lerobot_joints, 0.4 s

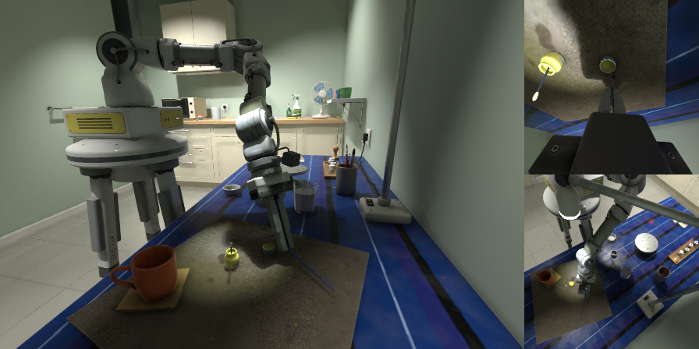R joints -23 88 -57 101 -62 -39 -51, 526 -235 40, 31 -30 -90, 70 72 0, 4. Torso joints 395. Camera 580 -639 302, -22 93 -28, 97 23 -2
{"j1.pos": -22.7, "j2.pos": 88.2, "j3.pos": -57.5, "j4.pos": 101.0, "j5.pos": -62.0, "j6.pos": -38.8, "j7.pos": -50.6, "grip.pos": 5, "t1.pos": 394.9}

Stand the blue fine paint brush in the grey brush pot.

{"j1.pos": -26.1, "j2.pos": 79.7, "j3.pos": -60.0, "j4.pos": 95.8, "j5.pos": -94.6, "j6.pos": -45.7, "j7.pos": -12.3, "grip.pos": 0, "t1.pos": 394.1}
